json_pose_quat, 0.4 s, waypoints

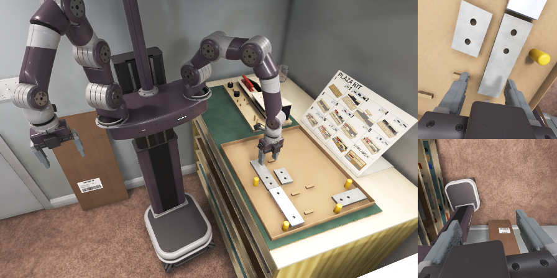R 249 -370 351, 0 0 -100, 0 -100 0, 94. L 387 370 90, -1 0 -100, -5 -100 0, 63. Base. Camera 969 -222 919, -67 34 -66, 47 88 -2
{"right": {"position": [0.249, -0.370, 0.351], "rotation": [0.000, 1.000, 0.000, -0.001], "gripper": 0.094}, "left": {"position": [0.387, 0.370, 0.090], "rotation": [0.002, -1.000, 0.023, 0.003], "gripper": 0.063}, "base": [0.000, 0.000, 0.000]}

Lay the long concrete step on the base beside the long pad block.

{"right": {"position": [0.250, -0.371, 0.350], "rotation": [0.000, 1.000, 0.000, 0.000]}, "left": {"position": [0.428, 0.339, 0.062], "rotation": [0.001, -0.997, 0.081, 0.000]}}
